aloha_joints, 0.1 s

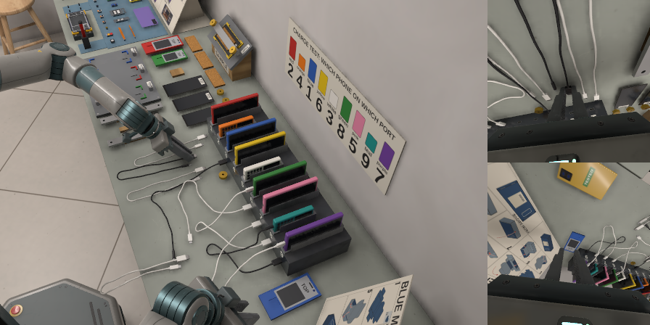R joints 97 81 -99 117 -102 58 -156, 593 -452 210, 51 14 -85, -26 96 0, 25. L joints 58 42 -80 111 -145 72 -115, 662 188 17, 54 -7 -84, 13 99 0, 15. Torso joints 741. Base. Camera 435 -801 1122, 26 60 -75, 92 -40 0
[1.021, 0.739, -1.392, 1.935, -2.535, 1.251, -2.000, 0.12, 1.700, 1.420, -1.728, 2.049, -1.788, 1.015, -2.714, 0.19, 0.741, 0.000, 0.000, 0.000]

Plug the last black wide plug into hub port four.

[1.024, 0.738, -1.392, 1.937, -2.529, 1.255, -2.001, 0.00, 1.700, 1.420, -1.728, 2.048, -1.787, 1.015, -2.715, 0.19, 0.741, 0.000, 0.000, 0.000]
